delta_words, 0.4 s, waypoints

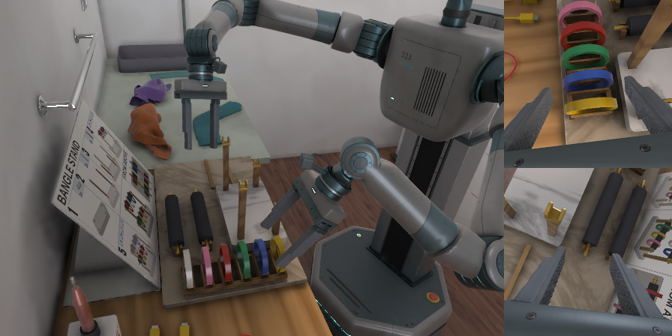R -114 505 859, 2 91 -41, -86 -20 -48, 62. L 73 584 586, -58 81 -9, -25 -7 97, 100. Base. Camera 682, 2 56 83, 100 -4 0

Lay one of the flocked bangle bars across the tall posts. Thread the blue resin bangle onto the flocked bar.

R left 17 down 104 near 29 tipnear 10 cw 13 tipright 17 L right 0
